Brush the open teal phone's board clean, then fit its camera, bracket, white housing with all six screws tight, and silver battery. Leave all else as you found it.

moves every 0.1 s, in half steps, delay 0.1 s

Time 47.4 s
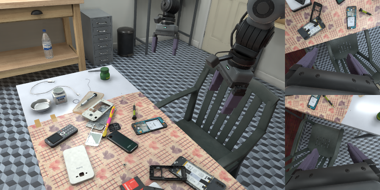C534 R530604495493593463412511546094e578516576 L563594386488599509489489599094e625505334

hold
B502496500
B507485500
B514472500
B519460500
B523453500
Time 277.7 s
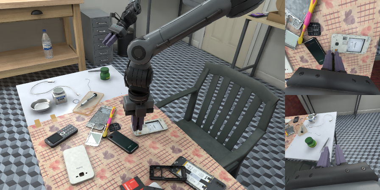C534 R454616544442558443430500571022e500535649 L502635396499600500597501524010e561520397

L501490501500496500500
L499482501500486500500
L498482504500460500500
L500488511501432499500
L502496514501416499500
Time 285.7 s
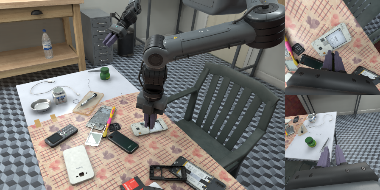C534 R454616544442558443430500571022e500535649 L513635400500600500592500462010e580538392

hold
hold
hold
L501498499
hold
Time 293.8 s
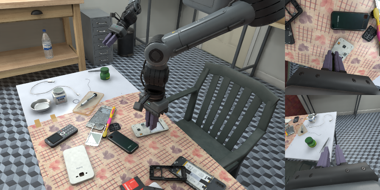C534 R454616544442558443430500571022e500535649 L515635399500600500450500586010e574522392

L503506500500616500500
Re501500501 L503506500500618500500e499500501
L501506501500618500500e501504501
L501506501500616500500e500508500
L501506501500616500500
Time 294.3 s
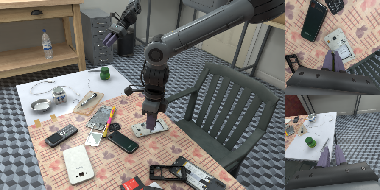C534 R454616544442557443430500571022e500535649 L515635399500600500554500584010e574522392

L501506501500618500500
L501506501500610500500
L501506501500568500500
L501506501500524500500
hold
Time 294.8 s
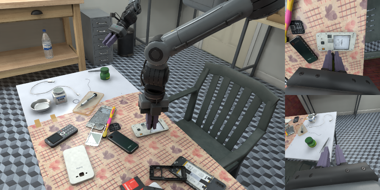C534 R454616544442557443430500571022e500535649 L514635399500600500599500515010e572519392

hold
L501500501
L500496500500492500500
L499496499500450500500
L499498499500406500500
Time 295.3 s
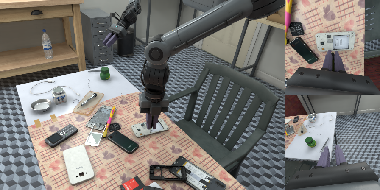C534 R454616544442558443430500571022e500535649 L514635399500600500598500521010e573520392

L503500500500388500500e510516496
L503500500500386500500
L500500500500386500500
L500500500500384500500
L500500500500384500500
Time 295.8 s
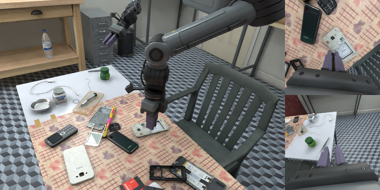C534 R454616544442558443430500571022e500535649 L515634399500600500539500592010e576524391

L500500500500384500500e507512499
L500500503500384500500
L499500501500384500500
L500500500500384500500
L500500500500384500500
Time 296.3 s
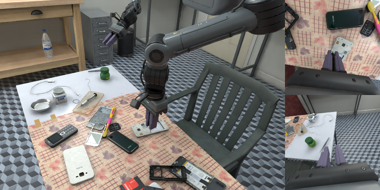C534 R454616544442558443430500571022e500535649 L515634399500600500434500575010e578529391

L500500500500384500500e506512500
L499500501500384500500
L499500501500384500500
L500500500500384500500
L500500500500384500500e501510501
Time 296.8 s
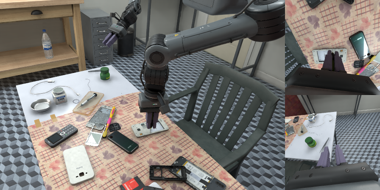C534 R454616544442558443430500571022e500535649 L514634399500600500403500474010e580533391

L500500500501386499500
L497500500500384500500
L499502499500384500500
L500500500500384500500
L500500500500384500500e501510501
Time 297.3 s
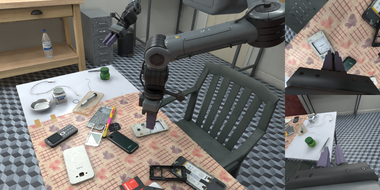C534 R454616544442558443430500571022e500535649 L514634399500600500491500400010e581538392

L500500500500384500500
L499500499500384500500
L501502499500384500500
L501502499500392500500e501508501
L500502500500432500500
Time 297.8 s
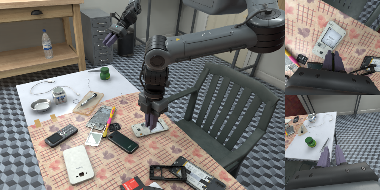C534 R454616544442558443430500571022e500535649 L514635399500600500585500448010e582541392

L497502500
L500504500
L501504501500508500500
L503506503500550500500
L503506503500594500500
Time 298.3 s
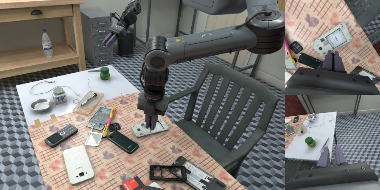C534 R454616544442558443430500571022e500535649 L514635399500600500593500463010e582541392

L503506503500614500500
L503506503501618499500e493486498
L503506503501618499500
L503506503499618499500
L504506502499618499500
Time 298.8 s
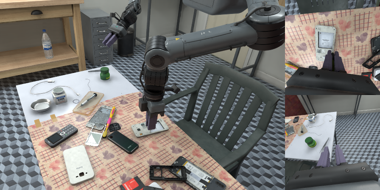C534 R453616544442557443430500571022e500535649 L514635399500600500508500400010e581538392

L504506502500618500500e494482497
L504506502500618500500
L504506502499618499500
L504506502499618499500
L504506502500618500500
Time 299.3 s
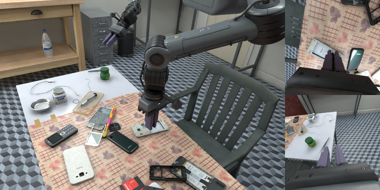C534 R454616544442558443430500571022e500535649 L514635399500600500414500449010e580534391

L504506499500618500500e492486500
L504506499500620500500
L503506500500620500500
L503506500500618500500e487482501
L503506500499618501500
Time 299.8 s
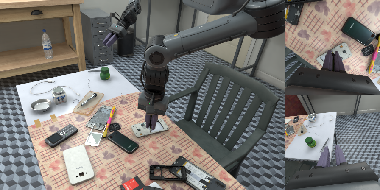C534 R454616544442558443430500571022e500535649 L514635399500600501416500555010e578529391

L503506500499618501500
L503506500500618500500
L503506500500618500500
L503506500500618500500e486480502
L503506500500618500500
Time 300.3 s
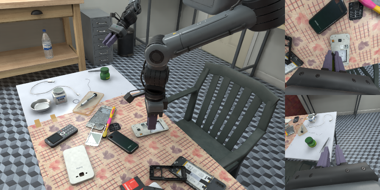C534 R454616544442558443430500571022e500535649 L515635399500600500501500600010e577526391

L500506500500618500500
L501506501500618500500
L501506501500620500500e494496503
L501506501500612500500
L501506501500568500500
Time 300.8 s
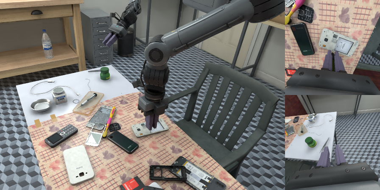C534 R454616544442557443430500571022e500535649 L514635399500600500594500533010e573521392

L501506501500524500500
hold
hold
L501502501
L500500500
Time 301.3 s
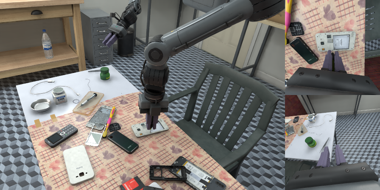C534 R454616544442558443430500571022e500535649 L514635399500600500599500514010e573520392

L500498500
L500496500500494500500
L500496500500452500500
L501498499500406500500
L503502500500388500500
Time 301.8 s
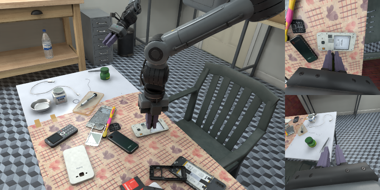C534 R454616544442558443430500571022e500535649 L514634399500600500592500539010e575522392

L500502500500384500500
L500500500500384500500
L500500500500384500500e504512499
L501500501500384500500
L500498503500384500500
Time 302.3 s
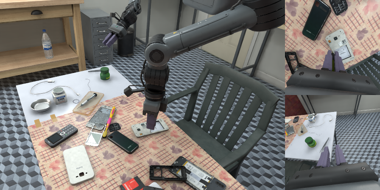C534 R454616544442558443430500571022e500535649 L515635399500600500517500599010e577526391

L500500500500384500500
L500502500500386500500
L500500500500384500500
L500500500500384500500e503510500
L499500501500384500500
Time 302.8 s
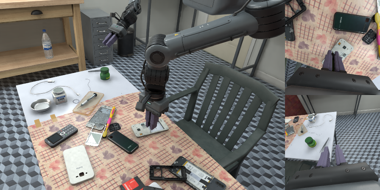C534 R454616544442558443430500571022e500535649 L515634399500600500413500549010e580532391

L499500501500384500500
L500500500501384499500
L500500500501384499500
L499500499500384500500
L497500500500384500500e501508501
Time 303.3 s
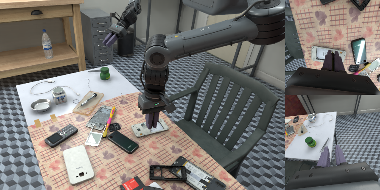C534 R454616544442558443430500571022e500535649 L514634399500600500417500444010e581536391

L500500500500384500500
L500500500500384500500
L500502500500384500500
L500500500500384500500
L500500500500386500500e501508501
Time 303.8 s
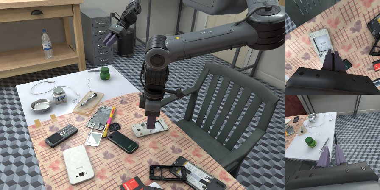C534 R454616544442558443430500571022e500535649 L514635399500600500503500400010e582539392

L500500497500384500500
L499500499500384500500
L500502500500392500500
L500504500500434500500
L500504500500478500500
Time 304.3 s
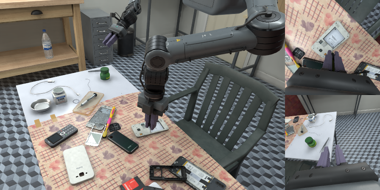C534 R454616544442558443430500571022e500535649 L514635399500600500590500456010e583543392

L501504501
L501506501500508500500
L501506501500550500500
L503506503500594500500e497486497
L503506503500614500500
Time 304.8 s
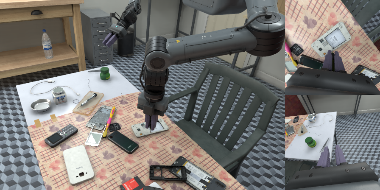C534 R454616544442558443430500571022e500535649 L514635399500600500582500443010e583542392

L503506503501618499500
L503506503501618499500
L503506503500618500500
L503506503500618500500e494482497
L503506503499618499500
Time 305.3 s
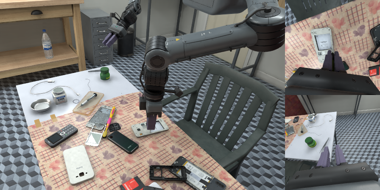C534 R454616544442558443430500571022e500535649 L514635399499600500485500401010e581538392

L504506502499618499500
L504506502500620500500
L504506502500618500500
L504506502499618499500e492486500
L504506502499618499500
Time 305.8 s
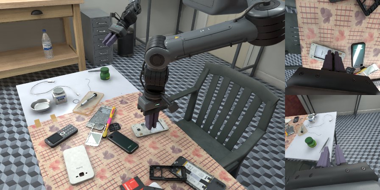C534 R454616544442557443430500571022e500535649 L514635399499600500409500459010e581535391

L504506499500618500500
L504506499500618500500e496482498
L504506499500618500500
L503506500499620499500
L503506500499620499500
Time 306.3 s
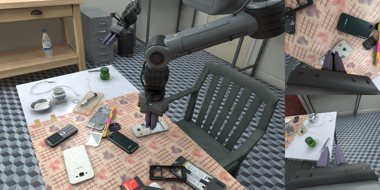C534 R454616544442558443430500571022e500535649 L514635399500600500430499572010e578530391

L503506500500618500500
L503506500500618500500e490480501
L503506500500618500500
L501506499500618500500
L501506499500618500500
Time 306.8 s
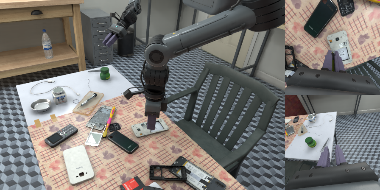C534 R454616544442557443430500571022e500535649 L515635399500600500534500594010e576525391

L501506501500620500500
L501506501500620500500e481478504
L501506501500610500500
L501506501500568500500
L501506501500524500500
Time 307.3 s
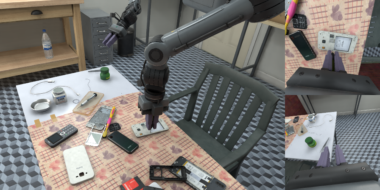C534 R454616544442558443430500571022e500535649 L514635399500600500598500519010e573520392

hold
hold
L501500501
L500496500500494500500
L501496499500452500500
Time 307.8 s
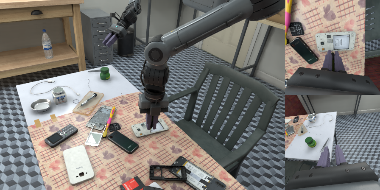C534 R454616544442558443430500571022e500535649 L514635399500600500599500515010e573520392

L501498499500408500500
L500500500500388500500
L500500500500384500500
L500500500500384500500e504514499
L500500500500386500500
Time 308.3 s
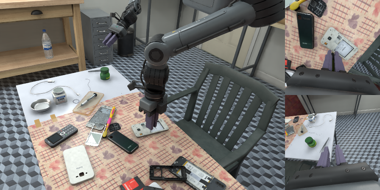C534 R454616544442558443430500571022e500535649 L514635399500600500548500588010e576525391

L500500500500384500500
L501500501500384500500
L500500503500384500500
L499500501500384500500
L500500500500384500500e503514500
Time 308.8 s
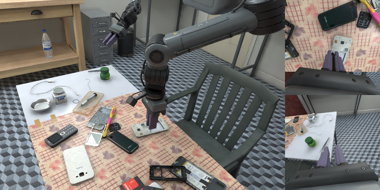C534 R454616544442558443430500571022e500535649 L515635399500600500443500582010e579530391

L500500500500384500500
L500500500500384500500
L500502500500384500500
L497500500499384499500e504510502
L497500500500384500500
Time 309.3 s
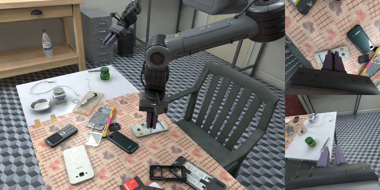C534 R454616544442558443430500571022e500535649 L515635399500600500401500485010e580534391

L497500500500384500500
L500500500500384500500
L500500500500384500500e501510501
L500500500500384500500
L499500499500386500500
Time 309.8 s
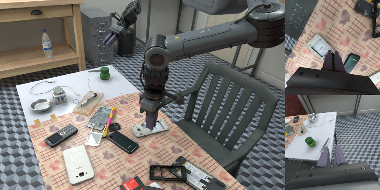C534 R454616544442558443430500571022e500535649 L514635399500600500470500405010e581538392

L501500499500384500500
L500500500500384500500e504510502
L500500500500384500500
L500500500500384500500
L501502499500392500500
